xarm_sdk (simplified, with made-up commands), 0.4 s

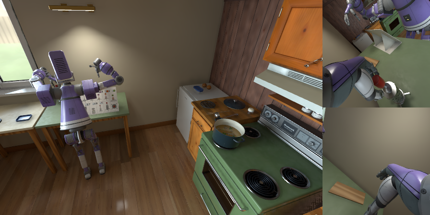R 359 -307 383, 17 0 -98, 98 0 17, 96, tips 15 -12 123, 21 106 124, 4 106 125, -13 107 122. L 587 200 215, 0 0 -100, 36 93 0, 42, tips 15 -18 124, 24 -76 126, 6 -75 125, -10 -40 64. Base. Camera -1569 -266 1039, 77 -35 -53, -41 -91 2
right.set_servo_cartesian([358.5, -306.7, 383.5, 170.0, 0.0, 90.2])
right.set_gripper_position(850)
right.move_thumb(14.9, -12.0, 123.1)
right.move_index(21.1, 105.6, 124.2)
right.move_middle(4.0, 106.3, 125.3)
right.move_ring(-12.5, 106.7, 121.6)
left.set_servo_cartesian([586.6, 199.9, 214.7, -180.0, 0.1, 158.7])
left.set_gripper_position(373)
left.move_thumb(15.3, -18.3, 124.0)
left.move_index(23.7, -75.8, 125.7)
left.move_middle(5.8, -75.1, 125.2)
left.move_ring(-9.8, -40.3, 64.1)
base.move(0.0, 0.0, 0.0)

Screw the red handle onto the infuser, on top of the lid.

right.set_servo_cartesian([358.5, -306.8, 383.5, 170.0, 0.0, 90.2])
left.set_servo_cartesian([586.1, 200.2, 215.7, -180.1, 0.0, 174.5])
left.set_gripper_position(379)
left.move_thumb(15.4, -18.0, 124.0)
left.move_index(23.7, -75.6, 125.7)
left.move_middle(6.7, -75.6, 125.2)
left.move_ring(-9.8, -40.6, 65.5)
